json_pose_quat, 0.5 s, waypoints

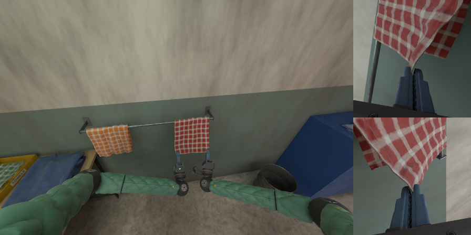R 765 -123 108, 92 -2 40, -40 -10 91, 2. L 715 82 108, 88 22 41, 40 10 -91, 2. Base. Head 8 35. Camera 151 11 822, 81 11 -58, 14 -99 0
{"right": {"position": [0.765, -0.123, 0.108], "rotation": [0.565, 0.413, 0.361, 0.617], "gripper": 0.002}, "left": {"position": [0.715, 0.082, 0.108], "rotation": [0.662, -0.429, 0.334, -0.516], "gripper": 0.002}, "base": [0.000, 0.000, 0.000], "head": [0.138, 0.610]}

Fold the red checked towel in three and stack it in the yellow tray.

{"right": {"position": [0.708, -0.132, 0.190], "rotation": [0.557, 0.466, 0.412, 0.551], "gripper": 0.005}, "left": {"position": [0.669, 0.079, 0.196], "rotation": [0.602, -0.479, 0.400, -0.498], "gripper": 0.000}}
